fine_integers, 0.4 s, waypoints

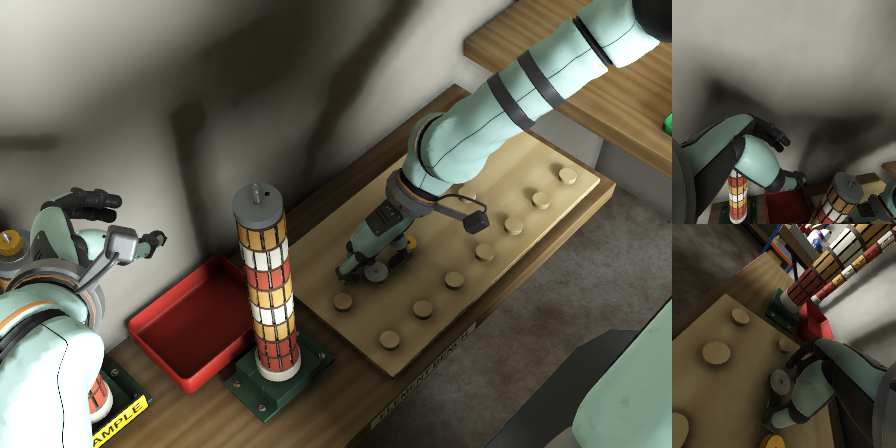R 462 -110 14, 0 0 -100, 34 94 0, 25, tips 13 13 90, 14 66 91, 6 36 62. L 469 181 380, 8 -81 -57, -100 -9 -1, 40, tips 13 -13 104, 18 -65 105, 4 -66 105. Base. Camera 32 378 949, 44 -43 -79, -71 -70 -2
46192,-10963,1389,5476,30922,43,2538,1309,1298,9038,1354,6556,9118,554,3636,6212,46921,18077,38048,17298,-15846,9070,3967,1279,-1324,10444,1772,-6503,10511,354,-6597,10480,0,0,0

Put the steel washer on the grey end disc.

46337,-11100,1428,5439,30928,101,981,1404,2432,9037,1455,5384,9120,553,3638,6225,46910,18065,38055,17300,-15846,9068,4017,1232,-1261,10391,1769,-6525,10513,354,-6618,10484,46,-37,-5
